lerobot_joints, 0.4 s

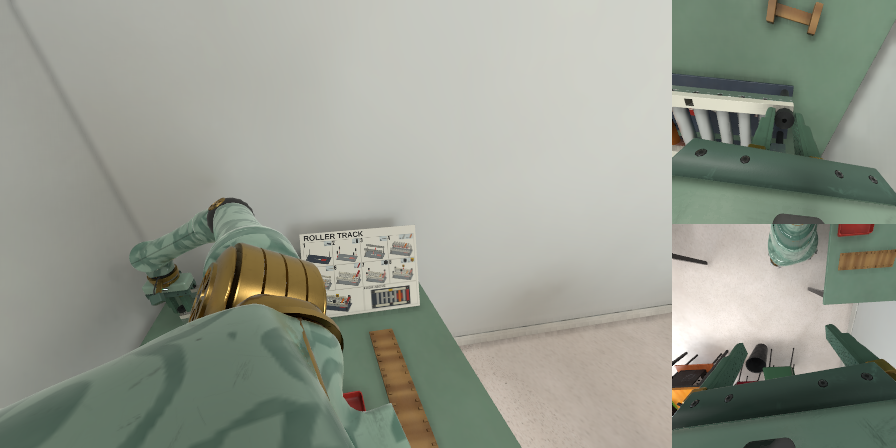R joints 143 33 -102 91 -96 132 -169, 379 -161 1416, 0 0 -100, 0 100 0, 110. L joints -30 79 -119 62 65 73 81, -245 664 917, 0 0 -100, -99 16 0, 25. Torso joints 440. Base. Head 72 32. Camera 63 86 1500, 27 81 -53, 95 -31 0
{"right_j1.pos": 143.5, "right_j2.pos": 32.6, "right_j3.pos": -102.4, "right_j4.pos": 91.2, "right_j5.pos": -96.0, "right_j6.pos": 132.3, "right_j7.pos": -168.9, "right_grip.pos": 100, "left_j1.pos": -30.2, "left_j2.pos": 79.2, "left_j3.pos": -119.1, "left_j4.pos": 61.7, "left_j5.pos": 64.9, "left_j6.pos": 73.0, "left_j7.pos": 81.5, "left_grip.pos": 23, "t1.pos": 440.2, "forward.pos": 0.0, "left.pos": 0.0, "turn_left.pos": 0.0, "pan.pos": 71.7, "tilt.pos": 31.7}

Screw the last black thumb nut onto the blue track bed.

{"right_j1.pos": 143.5, "right_j2.pos": 32.6, "right_j3.pos": -102.3, "right_j4.pos": 91.2, "right_j5.pos": -96.0, "right_j6.pos": 132.3, "right_j7.pos": -168.9, "right_grip.pos": 100, "left_j1.pos": -29.9, "left_j2.pos": 78.3, "left_j3.pos": -118.9, "left_j4.pos": 60.5, "left_j5.pos": 65.1, "left_j6.pos": 72.2, "left_j7.pos": 82.3, "left_grip.pos": 0, "t1.pos": 440.2, "forward.pos": -0.1, "left.pos": 0.2, "turn_left.pos": 0.0, "pan.pos": 71.7, "tilt.pos": 31.7}
